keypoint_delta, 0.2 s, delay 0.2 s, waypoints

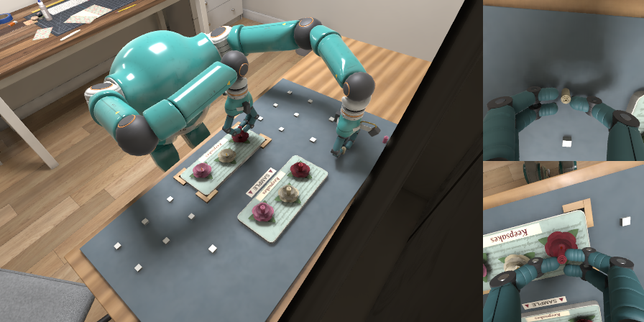R -47 652 669, 1 100 0, 78 -1 62, 5, tips 0 -14 130, 12 10 131, -12 7 130. L 260 696 608, 1 100 1, -64 1 -77, 15, tips 0 17 130, 12 -15 131, -12 -15 131. Base. Camera 715, -6 77 64, 100 7 0

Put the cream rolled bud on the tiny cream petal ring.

R501508499501500505495500499t500502499i500498499m500500500 L501501500507500509492500490t500494500i500508500m500508500 B500500500
